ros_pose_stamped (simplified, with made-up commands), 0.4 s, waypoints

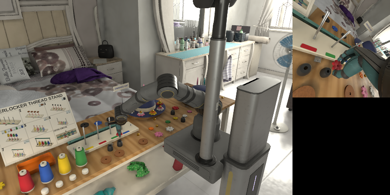R 461 270 78, 1 0 -100, 88 -47 0, 31, tips 13 16 104, 20 59 105, 5 59 105. Base. Camera -501 827 784, 72 -57 -40, -63 -78 -2
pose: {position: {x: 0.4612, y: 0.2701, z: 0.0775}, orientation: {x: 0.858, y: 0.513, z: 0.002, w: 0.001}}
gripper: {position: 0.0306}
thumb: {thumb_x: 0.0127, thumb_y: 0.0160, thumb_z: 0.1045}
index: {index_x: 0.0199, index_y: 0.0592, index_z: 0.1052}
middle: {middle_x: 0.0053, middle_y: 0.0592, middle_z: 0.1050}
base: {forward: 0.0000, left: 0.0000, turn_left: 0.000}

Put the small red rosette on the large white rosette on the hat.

pose: {position: {x: 0.4606, y: 0.2703, z: 0.0778}, orientation: {x: 0.858, y: 0.513, z: 0.002, w: 0.002}}
gripper: {position: 0.0162}
thumb: {thumb_x: 0.0138, thumb_y: 0.0308, thumb_z: 0.1015}
index: {index_x: 0.0189, index_y: 0.0515, index_z: 0.1033}
middle: {middle_x: 0.0052, middle_y: 0.0528, middle_z: 0.1031}
base: {forward: 0.0145, left: -0.1165, turn_left: 0.005}
